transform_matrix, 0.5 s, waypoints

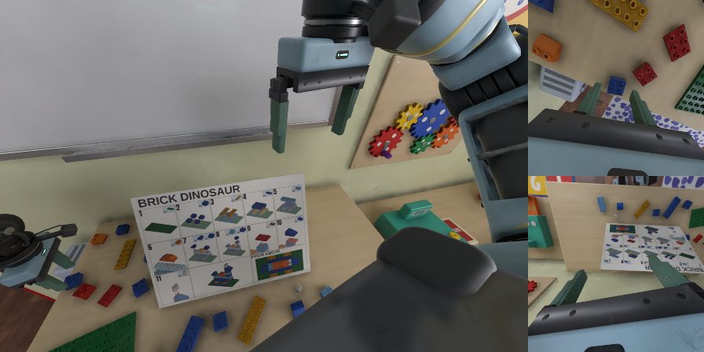R 368 -226 432, 0 0 -100, 0 100 0, 110. L 602 348 49, -1 0 -100, -100 3 1, 51. Base. Camera 179 -40 563, 67 -36 -65, -47 -88 0
right matrix: -1.000 -0.001 0.002 0.368 -0.001 1.000 0.003 -0.226 -0.002 0.003 -1.000 0.432; gripper: 0.110
left matrix: -0.032 -0.999 -0.008 0.602 -0.999 0.032 -0.003 0.348 0.003 0.008 -1.000 0.049; gripper: 0.051
base: 0.000 0.000 0.000

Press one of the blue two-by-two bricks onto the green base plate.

left matrix: -0.029 -1.000 -0.007 0.601 -1.000 0.029 -0.003 0.349 0.003 0.007 -1.000 0.021
